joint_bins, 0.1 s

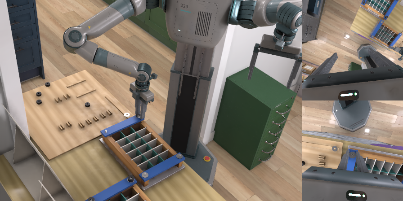R joints 71 39 -112 130 56 -75 -48, 382 -162 949, -1 0 -100, 55 83 -1, 28. L joints 138 48 -120 92 -60 97 -143, 576 359 1454, 0 0 -100, 0 -100 0, 128. Torso joints 925. Base. Camera 1837 224 2320, -74 -17 -65, -28 96 7

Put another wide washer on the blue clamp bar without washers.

128 128 128 128 128 128 128 0 128 128 128 128 128 128 128 255 128 128 128 128
